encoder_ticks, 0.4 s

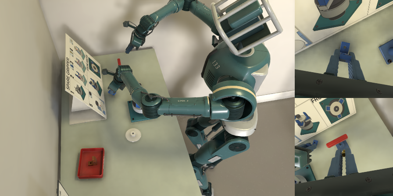R joints 99 44 -94 103 -109 73 56, 564 -174 1060, 51 5 -86, 11 -99 1, 9. L joints 83 8 -99 63 -108 59 44, 618 -9 902, 39 -14 -91, -32 -95 1, 20. Torso joints 420. Base. Camera 249 908 2006, 12 -63 -77, -98 -18 -1
3174,2548,981,3217,812,2877,2685,9,2991,2140,925,2769,815,2720,2543,20,420,0,0,2048

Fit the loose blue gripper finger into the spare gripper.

3174,2549,981,3218,812,2877,2685,0,3050,2162,953,2823,843,2787,2569,7,420,0,0,2048
